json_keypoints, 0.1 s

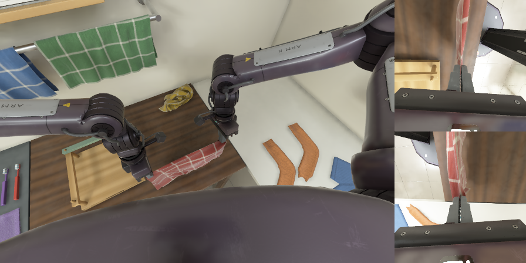R 389 -145 952, -17 -6 -98, 93 33 -18, 2. L 291 135 953, -17 -7 -98, -93 -33 18, 2. Base. Head -8 60. Camera 122 -9 1505, 49 -7 -87, -14 -99 0
{"right": {"points": [410.3, -137.2, 1070.2, 379.4, -148.1, 954.2, 399.5, -141.0, 950.2]}, "left": {"points": [311.1, 142.6, 1071.3, 280.3, 131.0, 955.4, 300.7, 138.3, 951.3]}, "base": [0.0, 0.0, 0.000], "head": [-0.138, 1.049]}

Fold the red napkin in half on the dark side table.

{"right": {"points": [421.1, -134.1, 1060.3, 388.6, -146.0, 944.8, 409.7, -138.6, 940.3]}, "left": {"points": [321.1, 146.9, 1061.5, 288.9, 135.3, 946.0, 310.1, 142.9, 941.6]}}
